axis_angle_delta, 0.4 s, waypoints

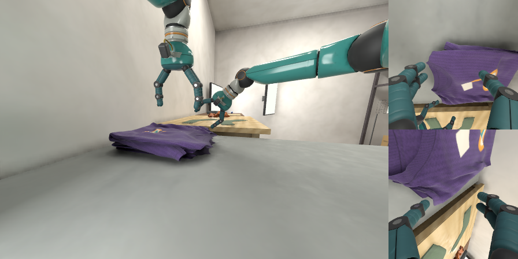R 703 -385 115, 68 31 -67, 49 49 72, 91, tips 0 -55 146, 12 53 147, -12 53 147. L 542 -183 179, 12 -5 -99, 71 71 6, 101, tips 0 59 146, 12 -61 147, -12 -59 147. Base. Head -28 10. Camera 178 -44 166, 87 -46 -17, -47 -88 0

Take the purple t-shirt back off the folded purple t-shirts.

right position: 0.0 0.5 -0.2; rotation: -0.80 0.51 0.31 9.2; gripper: 9.0; thumb: 0.0 0.0 0.0; index: 0.0 -0.2 0.0; middle: 0.0 -0.2 0.0
left position: 0.2 -0.8 -1.5; rotation: -0.44 -0.90 -0.02 0.7; gripper: 9.5; thumb: 0.0 -0.5 0.0; index: 0.0 0.3 -0.1; middle: 0.0 0.4 0.0
base: 0.0 0.0 0.0
head: 0.2 0.0
